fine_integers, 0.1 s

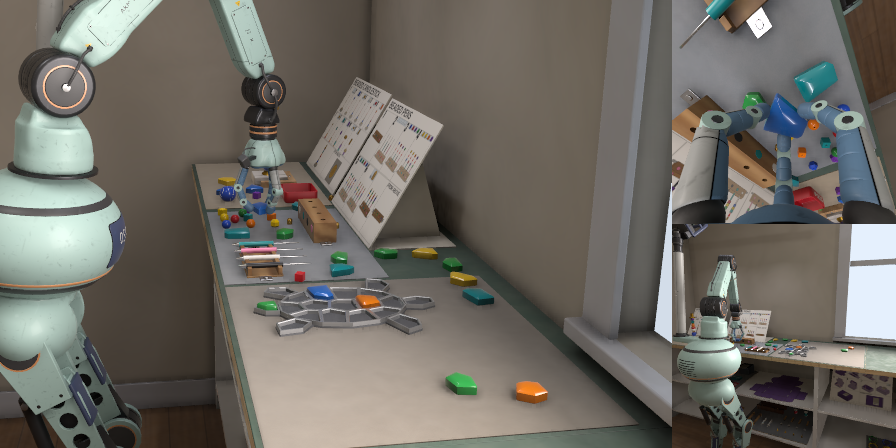R 380 171 871, -1 1 -100, -51 86 1, 36, tips 0 -26 146, 23 13 146, -23 13 146. Base. Camera 277 -1790 1362, 13 96 -26, 99 -13 2
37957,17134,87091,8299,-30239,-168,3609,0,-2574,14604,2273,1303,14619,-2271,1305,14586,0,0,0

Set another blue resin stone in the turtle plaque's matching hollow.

39368,11455,87091,7634,-30404,-35,2130,0,-2072,14492,1554,876,14371,-1570,884,14364,-19,-2,0
